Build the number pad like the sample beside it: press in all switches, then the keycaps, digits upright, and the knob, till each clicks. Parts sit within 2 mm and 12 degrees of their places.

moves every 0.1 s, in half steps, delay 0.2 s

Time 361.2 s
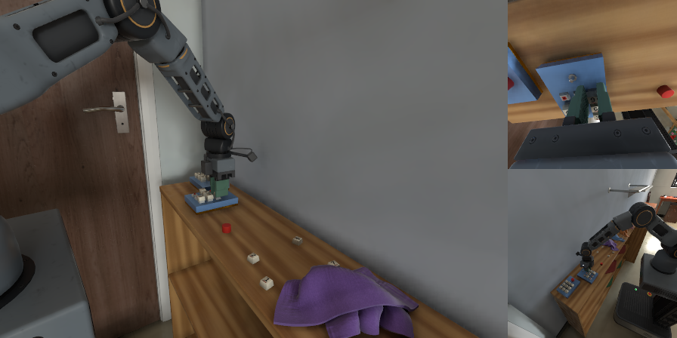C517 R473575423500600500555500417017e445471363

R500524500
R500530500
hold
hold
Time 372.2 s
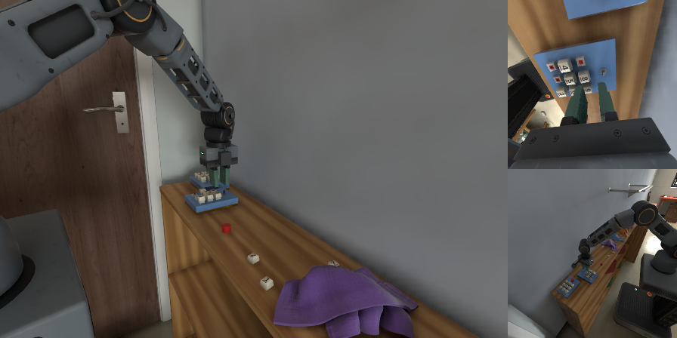C517 R474567424500600500583500556025e444469363

R540500388500490500500
R542504391500492500500
R542506391498492500500
R542510391498490500500
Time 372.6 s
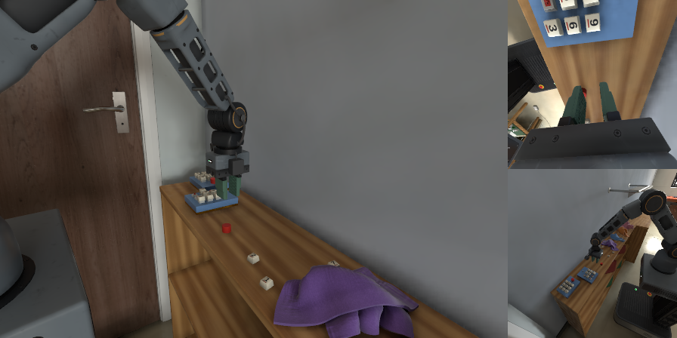C517 R483567400500600501579500562026e447459350

R542512391498490500500
R542518389498492500500
R538524398500492500500
R527526426
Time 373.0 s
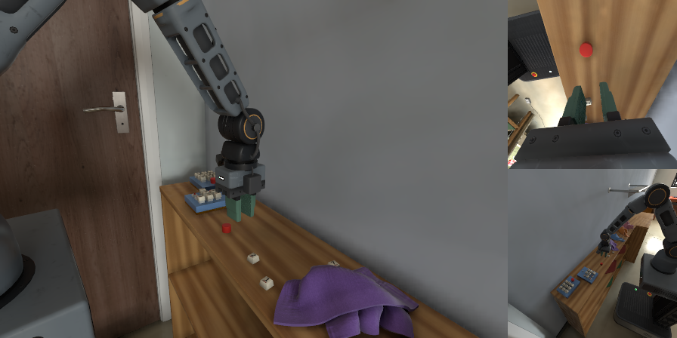C517 R492569375500600500574500567026e452454339

R516524459498498500500
R508516485
hold
R500500500
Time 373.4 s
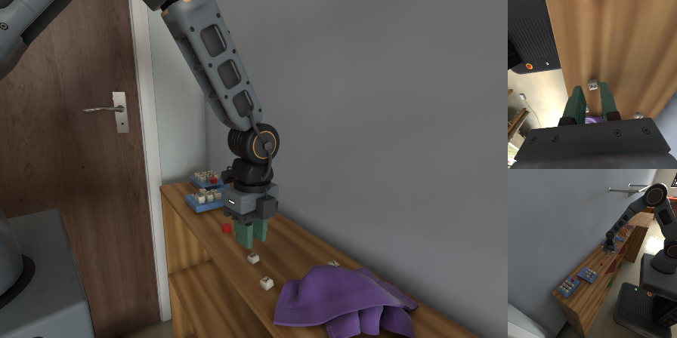C517 R498574361499600500572500569026e457454333

hold
hold
R500508500500498500500
R500518502
R500530502
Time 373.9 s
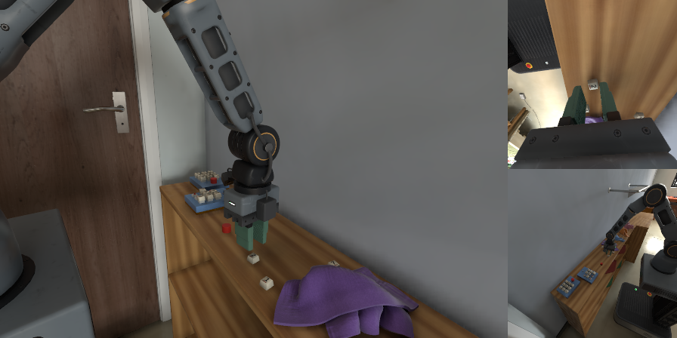C517 R498574361500600500572500569026e457455333

R500534500
R500530500
R502520500
R500510500
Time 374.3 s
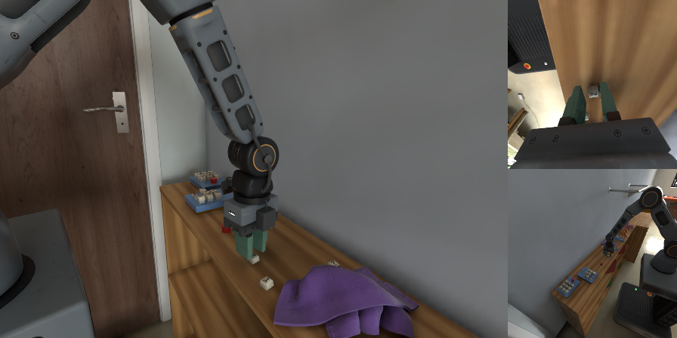C517 R498580361500600500571500570026e461458336

R500506500
hold
hold
R500500500500500500474
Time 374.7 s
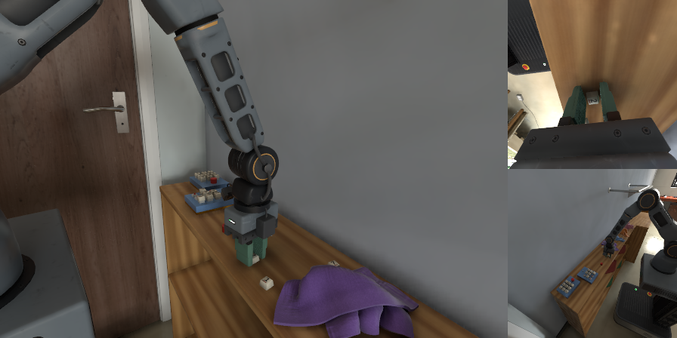C517 R498583361500600500572500570026e462460337

hold
hold
hold
hold
hold
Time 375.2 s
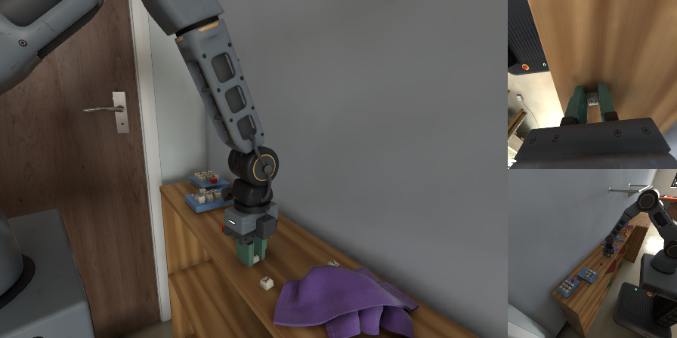C517 R498583362500600500572500570018e462460337

hold
hold
R500486500
R500470502
R491460510500500498500
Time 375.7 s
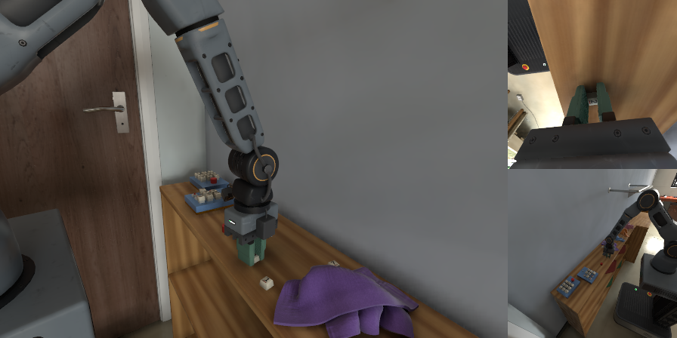C517 R498583362500600500572500570017e462460337

R482456526503502497500
R463454555505506495500
R446458582508508494500
R437468596508508492500
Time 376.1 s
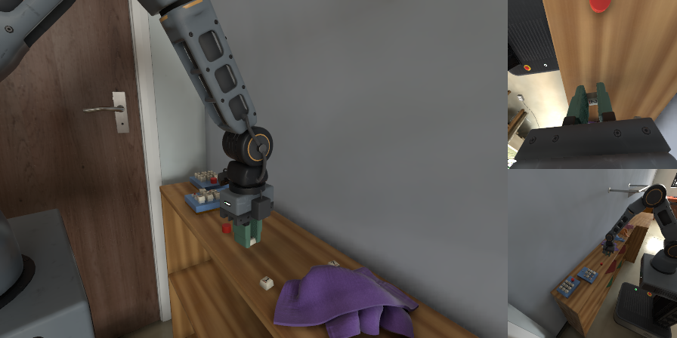C517 R495574366502600501572498569017e457455335

R434476600508508492500
R436484600508510492500
R435490602508510492500
R433496602509508490500
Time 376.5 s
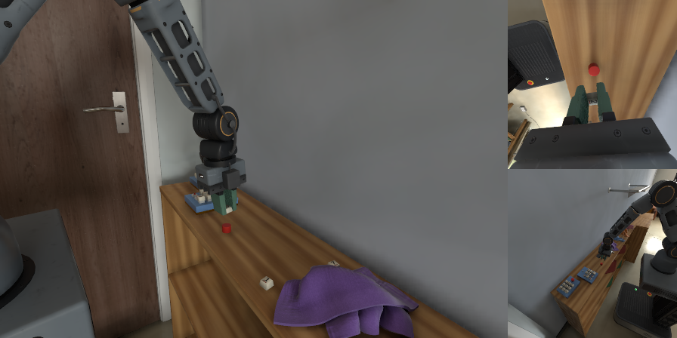C517 R481567387509599506576489564017e445451340

R433500602509510490500
R436506598508510492500
R439514597508508492500
R456520568506506493500
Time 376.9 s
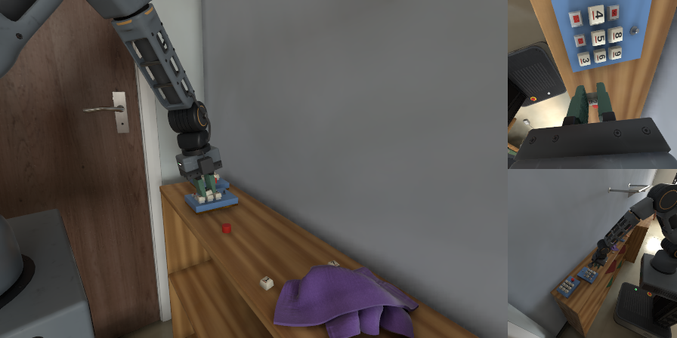C517 R466567409517598511580480557017e436454349

R475520537505504497500
R492514515502502499500
hold
R500500500
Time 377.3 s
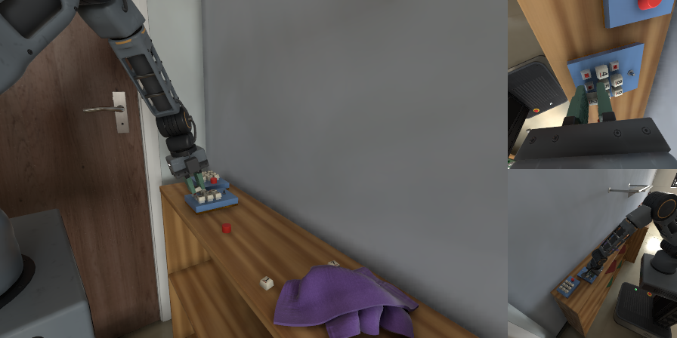C517 R457570422521597514581474553017e431459358

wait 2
R500506500500498500500
R500510498
R500512498
R500510500
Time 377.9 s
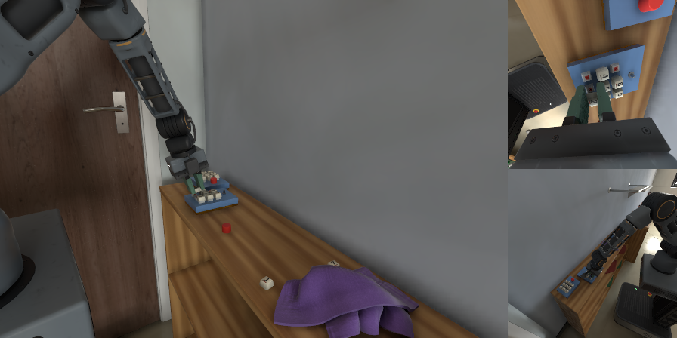C517 R457571422522597514581474553017e431460359

R500508500
R500506500500500500510
R500502500500500500504
R500500500
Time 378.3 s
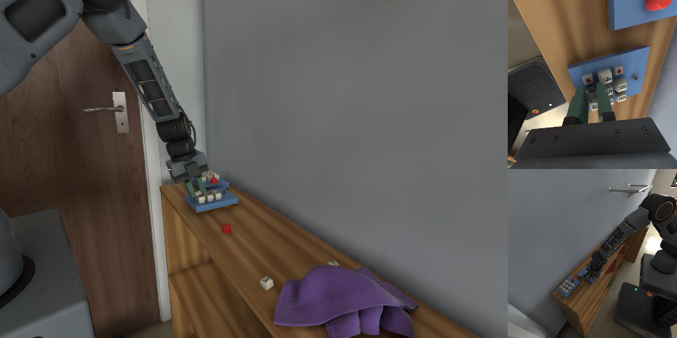C517 R457573422522597514581474553017e432461360

hold
hold
R500492500
R500484500497500503500
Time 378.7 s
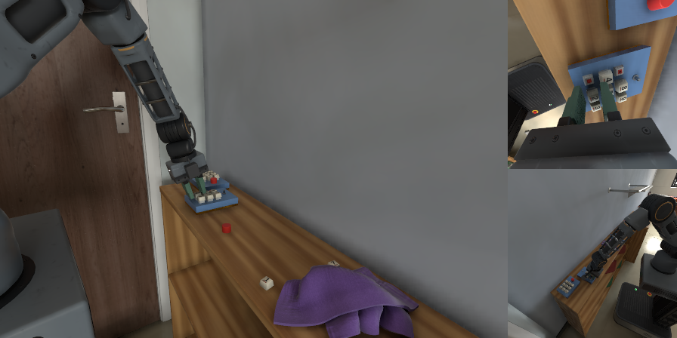C517 R457574422522597514581474553022e432462360

R502484499487500522500
R502488500474500539500
R500492502480500534500
R498496501492500517500
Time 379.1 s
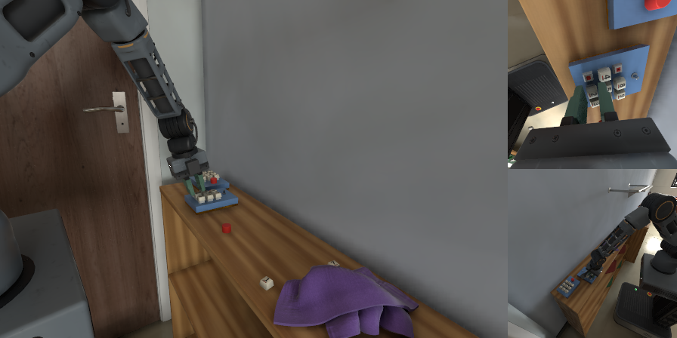C517 R457571422515598510582482554021e433461360

hold
hold
R491502494
R484504488
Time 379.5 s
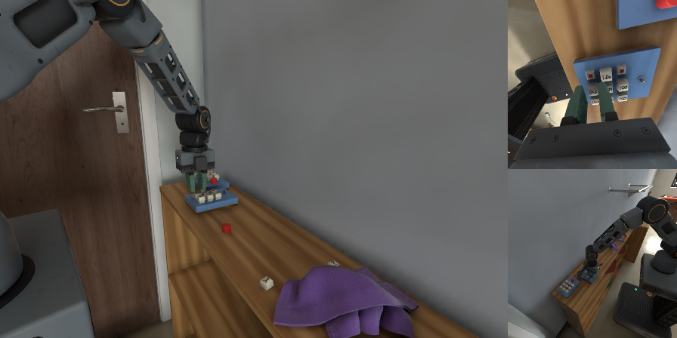C517 R457570422500600500584500555021e436464361

R486506491
R489510493
R495514497
R498518500
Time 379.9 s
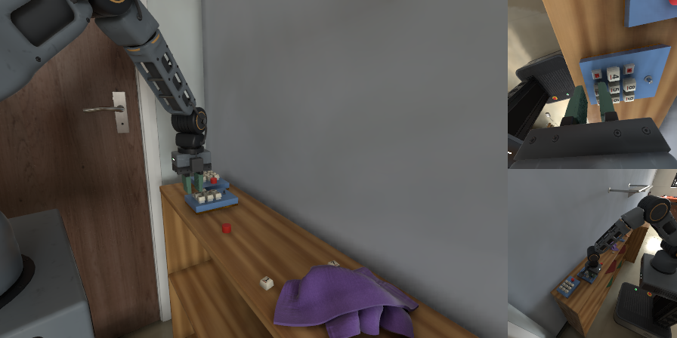C517 R455571420500600500584500555021e435463361

R500520500
R500526500
R500526500
hold
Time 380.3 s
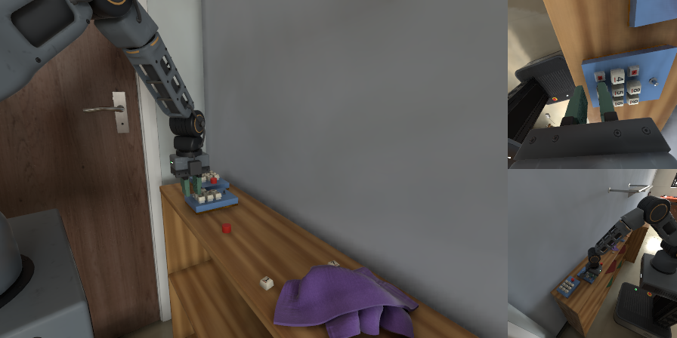C517 R454573420501600501584499555021e435464362

hold
R500500500
R501476496497498503505
R513464480
